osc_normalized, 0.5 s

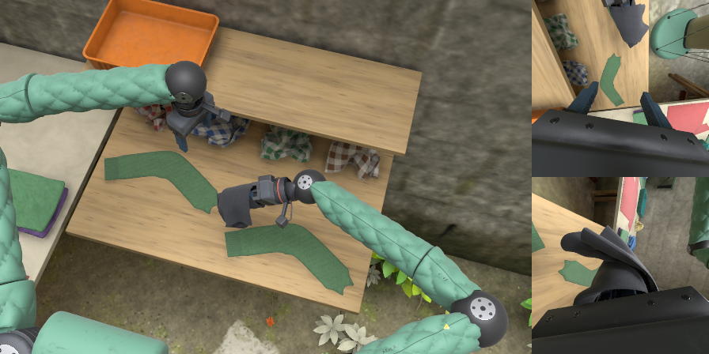R 628 -50 253, -24 89 -37, -37 27 89, 5. L 672 53 458, 0 0 -100, -93 36 0, 75. Base. Camera -19 -317 1705, 45 12 -89, 28 -96 1

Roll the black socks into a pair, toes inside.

[0.000, -0.004, -0.006, -0.021, 0.107, -0.042, 1.00, 0.001, -0.002, 0.000, 0.000, 0.000, 0.000, -0.36, 0.000, 0.000, 0.000]
